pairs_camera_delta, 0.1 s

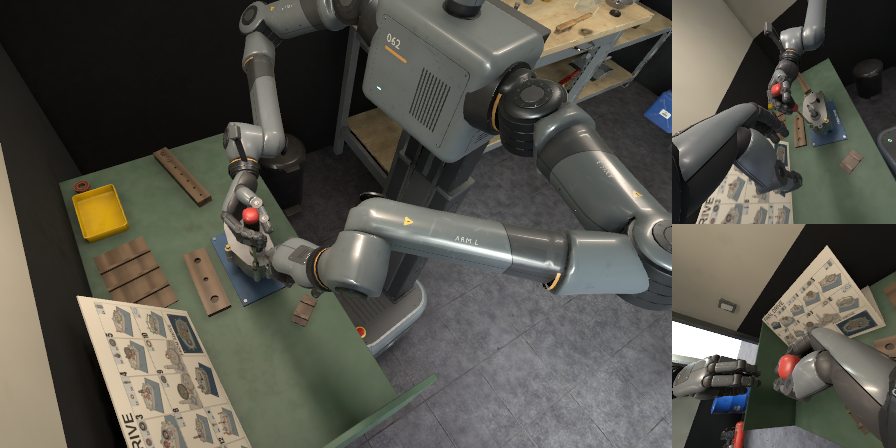R -141 14 774, 70 63 -34, -69 72 -7, 3, tips 16 37 124, 24 56 124, 6 57 125, -14 66 121. L -64 95 711, -11 56 82, 78 56 -28, 58, tips 16 -9 124, 27 -84 125, 6 -84 125, -13 -40 67. Base. Camera 1807, 10 -57 -82

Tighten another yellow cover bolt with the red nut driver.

R: position x=+0 y=+0 z=+0 rotation rx=+0.1 ry=+0.1 rz=+0.0 grip=+1 thumb thumb_x=+0 thumb_y=-1 thumb_z=+0 index index_x=+0 index_y=+1 index_z=+0 middle middle_x=+0 middle_y=+1 middle_z=+0 ring ring_x=+0 ring_y=+0 ring_z=+0 | L: grip=+1 thumb thumb_x=+0 thumb_y=+0 thumb_z=+0 index index_x=+1 index_y=+0 index_z=+0 middle middle_x=+0 middle_y=+0 middle_z=+0 ring ring_x=+0 ring_y=+0 ring_z=+0 | base forward=+0 left=+0 turn_left=+0.0
